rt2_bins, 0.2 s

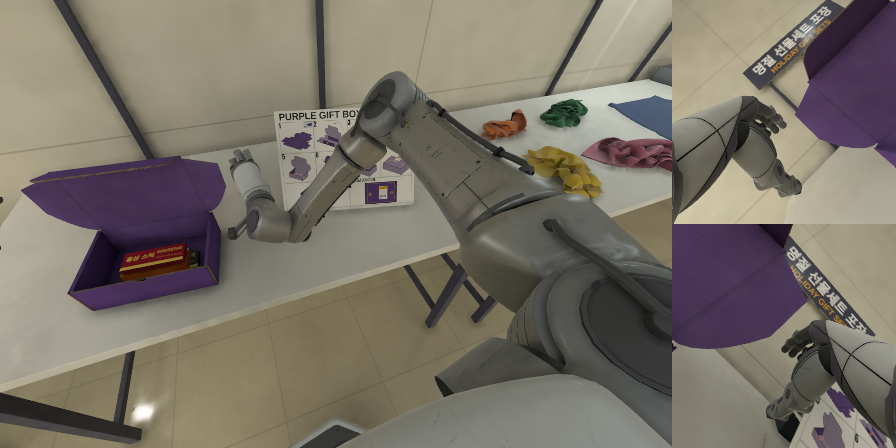R 777 -95 943, 81 -18 -56, 58 12 81, 86, tips 10 0 134, 25 102 136, 7 102 135, -12 102 131. L 782 416 993, 81 -18 -56, -48 35 -81, 86, tips 10 0 134, 25 -102 135, 6 -102 135, -11 -102 132. Base. Head -27 46. Camera 127 -35 1386, 61 -32 -72, -46 -89 0

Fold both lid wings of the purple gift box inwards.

0 128 128 128 128 128 128 44 128 128 128 128 128 128 128 128 128 128 128 128 152 126 116 129 128 128 45 128 128 128 128 128 128 128 128 128 128 128 128 128 128 128 128 128
